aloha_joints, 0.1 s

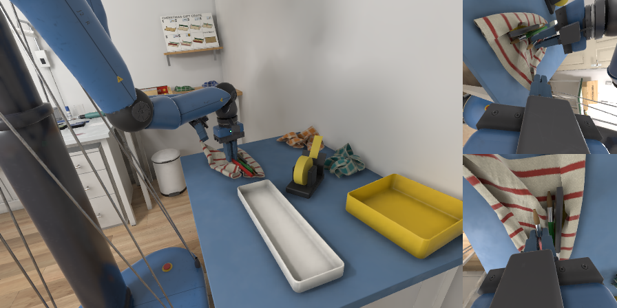R joints -37 13 78 1 -90 -66, 425 54 33, 0 2 -100, 97 23 1, 12. L joints 32 -9 91 57 -107 -50, 348 171 83, 11 -88 -47, -45 -47 76, 2. Torso joints 753. Base. Camera 275 -688 397, 18 89 -42, 97 -24 -10
[0.555, -0.162, 1.580, 0.996, -1.866, -0.878, 0.02, -0.654, 0.223, 1.356, 0.018, -1.564, -1.154, 0.13, 0.753, 0.000, 0.000, 0.000]

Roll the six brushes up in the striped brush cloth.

[0.556, -0.162, 1.580, 0.997, -1.866, -0.878, 0.00, -0.674, 0.242, 1.329, 0.006, -1.560, -1.113, 0.00, 0.753, 0.000, 0.000, 0.000]
